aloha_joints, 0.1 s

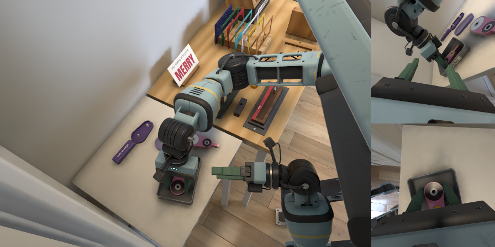R joints 103 20 -71 90 -103 81 -16, 551 1 25, 7 37 -93, 99 -16 1, 48. L joints 42 -2 -64 131 -58 -83 144, 428 -18 111, 99 -5 -15, -16 -23 -96, 70. Torso joints 330. Base. Camera 429 234 774, 13 -52 -84, -99 -9 -10
[0.739, -0.039, -1.122, 2.285, -1.004, -1.446, 2.518, 0.64, 1.795, 0.347, -1.235, 1.574, -1.801, 1.408, -0.274, 0.43, 0.330, 0.000, 0.000, 0.000]

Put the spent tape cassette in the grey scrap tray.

[0.739, -0.039, -1.122, 2.285, -1.004, -1.446, 2.518, 0.64, 1.795, 0.347, -1.235, 1.574, -1.801, 1.409, -0.274, 0.52, 0.330, 0.000, 0.000, 0.000]
